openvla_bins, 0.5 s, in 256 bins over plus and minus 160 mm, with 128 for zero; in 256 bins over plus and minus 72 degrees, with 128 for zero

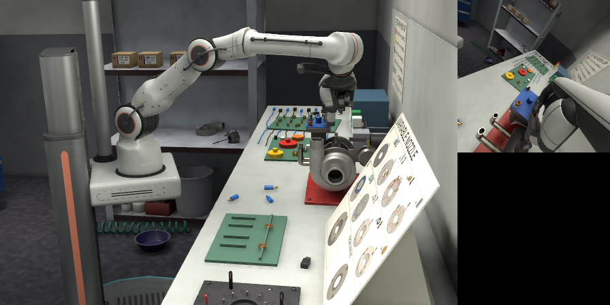R 304 -84 1710, 4 93 36, 7 -36 93, 0, tips 25 50 154, 26 81 156, 9 63 92, -14 59 82, -31 59 74. Base. Camera 1450, -3 -95 -30

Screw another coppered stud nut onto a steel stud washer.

128 128 127 130 188 147 0 128 132 126 129 124 126 128 128 126 128 129 127 128 129 127 128 128 128
